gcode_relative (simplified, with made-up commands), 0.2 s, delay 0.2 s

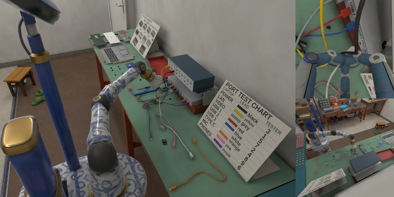R 543 502 906, 65 -6 -75, 43 -79 43, 0, tips 0 -7 134, 4 4 132, -9 6 134. Base. Camera 28 -630 1722, 27 78 -57, 94 -34 -3

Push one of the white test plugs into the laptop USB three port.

G91 G1 X19.9 Y1.0 Z-15.2 A0.9 B-0.7 C0.2 S9.0
M100 (thumb) 0.0 1.0 -1.9
M100 (index) -1.0 -1.0 -2.9
M100 (middle) 2.0 -2.0 -2.9
